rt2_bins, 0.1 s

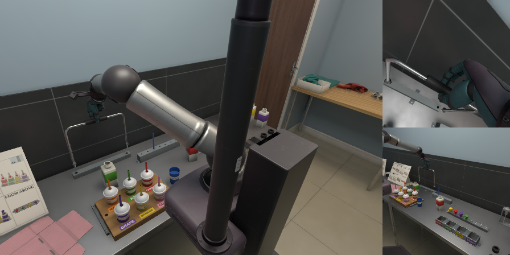R 719 166 301, 0 0 -100, 100 0 0, 18, tips 15 29 124, 23 62 125, 6 62 125, -10 41 57, -21 40 52. Base. Camera -253 426 828, 64 -57 -52, -64 -77 5

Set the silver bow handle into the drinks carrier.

0 116 127 133 128 128 128 245 128 128 128 128 128 128 128 128 128 128 128 128 128 128 128 128 128 128
